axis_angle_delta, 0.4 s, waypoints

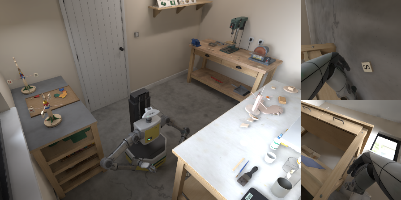R 436 -227 366, 75 30 -59, 56 17 81, 23, tips 15 31 134, 25 70 135, 7 71 135, -11 43 71. L 556 214 105, 64 40 -65, -16 90 40, 32, tips 14 -17 123, 17 -84 125, 6 -47 80, -10 -43 71. Base. Camera 1238 -932 2081, -63 51 -59, 62 78 0

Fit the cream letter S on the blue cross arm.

right position: 0.0 0.0 0.0; rotation: -0.99 0.01 -0.13 0.1; gripper: 2.4; thumb: 0.0 0.0 0.0; index: 0.0 0.1 0.1; middle: 0.0 0.0 0.0; ring: 0.0 0.0 -0.1
left position: 0.1 0.1 -1.6; rotation: -0.67 0.34 0.67 27.6; gripper: 3.2; thumb: 0.0 0.0 0.0; index: 0.0 0.0 0.0; middle: 0.0 0.0 0.1; ring: 0.0 0.0 0.0
base: 0.0 0.0 0.0
